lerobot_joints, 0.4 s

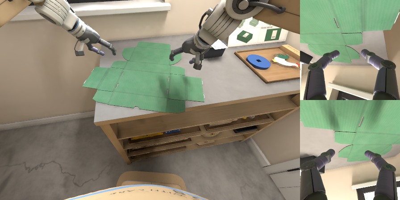R joints 107 16 -94 78 -68 -9 61, 581 -106 99, 52 19 -83, -7 98 18, 70, tips 0 -43 146, 0 43 147. L joints 100 28 -80 56 -72 3 17, 617 233 99, 42 -33 -84, 26 94 -23, 50, tips 0 34 146, 0 -33 147. Torso joints 419. Base. Head 3 52. Camera 106 5 421, 61 4 -79, 6 -100 0
{"right_j1.pos": 107.1, "right_j2.pos": 15.8, "right_j3.pos": -93.5, "right_j4.pos": 77.7, "right_j5.pos": -68.3, "right_j6.pos": -9.1, "right_j7.pos": 60.7, "right_grip.pos": 55, "right_thumb_x.pos": 0.0, "right_thumb_y.pos": -43.4, "right_thumb_z.pos": 145.7, "right_index_x.pos": 0.0, "right_index_y.pos": 42.7, "right_index_z.pos": 146.6, "left_j1.pos": 100.1, "left_j2.pos": 28.3, "left_j3.pos": -80.4, "left_j4.pos": 55.9, "left_j5.pos": -72.4, "left_j6.pos": 3.4, "left_j7.pos": 16.8, "left_grip.pos": 40, "left_thumb_x.pos": 0.0, "left_thumb_y.pos": 33.9, "left_thumb_z.pos": 145.9, "left_index_x.pos": 0.0, "left_index_y.pos": -32.6, "left_index_z.pos": 146.8, "t1.pos": 419.2, "forward.pos": 0.0, "left.pos": 0.0, "turn_left.pos": 0.0, "pan.pos": 3.5, "tilt.pos": 52.0}

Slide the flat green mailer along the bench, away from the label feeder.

{"right_j1.pos": 103.9, "right_j2.pos": 15.9, "right_j3.pos": -84.0, "right_j4.pos": 76.7, "right_j5.pos": -75.2, "right_j6.pos": -14.1, "right_j7.pos": 57.9, "right_grip.pos": 56, "right_thumb_x.pos": 0.0, "right_thumb_y.pos": -43.5, "right_thumb_z.pos": 145.6, "right_index_x.pos": 0.0, "right_index_y.pos": 43.7, "right_index_z.pos": 146.6, "left_j1.pos": 99.4, "left_j2.pos": 28.0, "left_j3.pos": -74.0, "left_j4.pos": 55.2, "left_j5.pos": -76.3, "left_j6.pos": -0.5, "left_j7.pos": 14.9, "left_grip.pos": 40, "left_thumb_x.pos": 0.0, "left_thumb_y.pos": 34.3, "left_thumb_z.pos": 146.3, "left_index_x.pos": 0.0, "left_index_y.pos": -32.9, "left_index_z.pos": 146.8, "t1.pos": 388.8, "forward.pos": 0.0, "left.pos": 0.0, "turn_left.pos": 0.0, "pan.pos": 3.5, "tilt.pos": 52.0}
